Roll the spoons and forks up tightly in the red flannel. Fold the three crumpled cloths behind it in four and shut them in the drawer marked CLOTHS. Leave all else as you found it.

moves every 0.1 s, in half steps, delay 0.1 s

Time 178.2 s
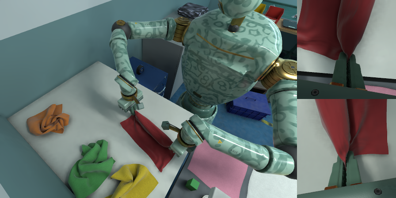C553 R488648337508599493434500425003e471581413 L536649296492599507566500575003e609603273

R506482508 L506480508502500499500
R510472513503500498500 L510472513503500498500
R512466516505500496500 L512468516505500496500
R512464516506500495500 L513464517506500495500
R513464517506500495500 L513464517505500494500
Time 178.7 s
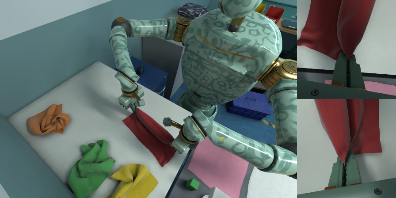C553 R490643340510599495434503425003e471578414 L537644298493599509566498575003e609599272

R513464517505500496500 L512464519504502495500
R513464517504500495500 L512464519505500496500
R513464517505498494500 L513464517506500495500
R513466517506498495500 L515466516506500495500
R512468516506500495500e504476505 L513468517506500495500
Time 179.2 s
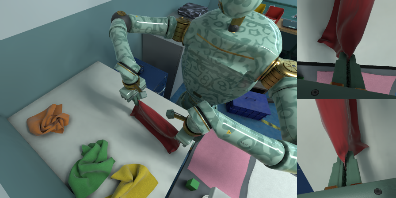C553 R493634344514599499434509425003e471573416 L541635302497599513566492575003e609592271

R511474514e504478505 L511474514505500496500
R509480511503500498500 L509480511502500496500
R506484508503500498500 L508486507502500496500
L504490505
L501496502
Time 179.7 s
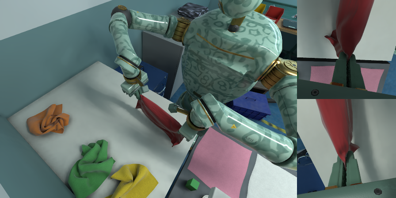C553 R496628347517599503434514426003e472568417 L543629306501599517565487574003e609587271

L501498502
hold
hold
hold
hold
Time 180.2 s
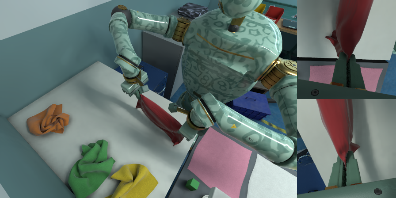C553 R496628347517598504434514426003e472568417 L543628306501599517565486574003e609586271

L503498500
Le502510499
hold
hold
hold
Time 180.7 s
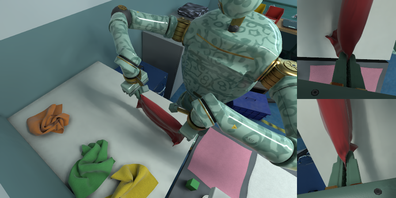C553 R496628347517598504434514426003e472568417 L543628306501599517565486574003e609588271

hold
hold
hold
hold
hold
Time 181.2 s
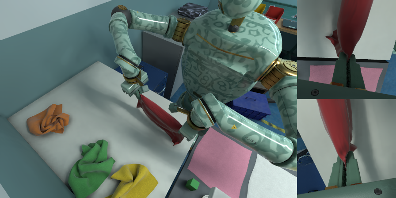C553 R496628347517598504434514426003e472568417 L543628306501599517565486574003e609588271

R497494510502500499500 L497494510502500499500
R495488519503500498500 L493490521
R488484530504500495500 L488486530503500498500
R485482537504500495500 L484482535505500496500
R482484539505500496500 L482482539506500495500
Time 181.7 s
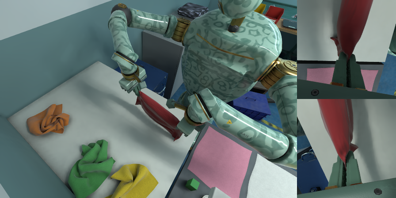C553 R494625352519598505435517426003e472567420 L541626310503598519565484574003e606586272

R481486540505500496500 L482486539505500496500
R479490539505500496500 L479490539505500496500
R479492539505500496500 L479492539
R478494540 L478494540503500498500
R478496540503500498500 L478494540
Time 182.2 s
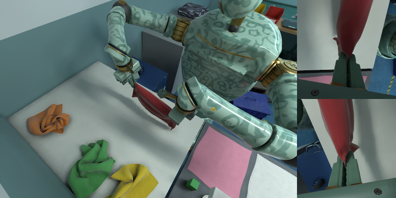C553 R488623362522597509435522427003e471567429 L536624320506597523565479573003e597583276

R477496538503500498500 L478496540503500498500
R478496537503500498500 L478496537
R480498533 L480496533503500500500
R484498528 L482498526
R486498521 L488498520
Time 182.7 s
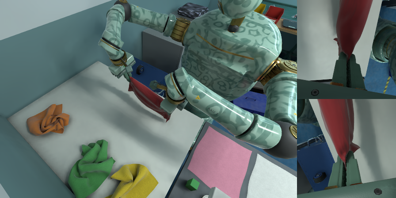C553 R482623371524597511435524427003e471568438 L530623330508597525564476573003e588582281

R491498515 L491498515
R496498508 L496498508
hold
L501498502
hold
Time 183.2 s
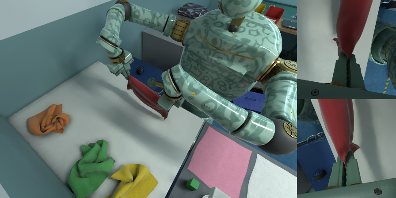C553 R480622374524597511435524427003e471569441 L528623332507597525564476573003e585582283

hold
hold
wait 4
R492506493 L494506492
R485516484 L487516483
R476524473 L476526473
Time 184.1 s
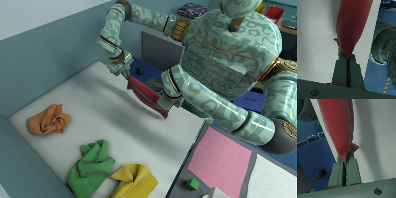C553 R480623373524597511435524427003e471569440 L527623332507597525564476573003e585582284

R470528468 L470530468
R467532465 L467530465
R467532465497500502500e497512460 L468530462497500502500
R466532463495500506500 L467532460494500505500e489530511
R465530461492500509500 L465530461492500509500
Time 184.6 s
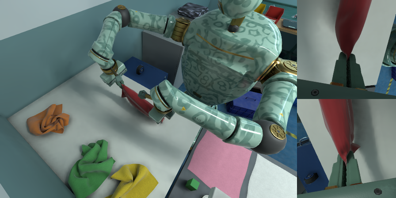C553 R472631365524596511436524427003e470573431 L519631323508597525564476573003e583588286

R465532461489500511500 L464532460489500511500
R465530461487500513500 L465530461487500513500
R467526465484500515500 L467526465484500515500
R471522469482500516500 L471522469484498515500
R480516478484500512500 L480516478485498514500
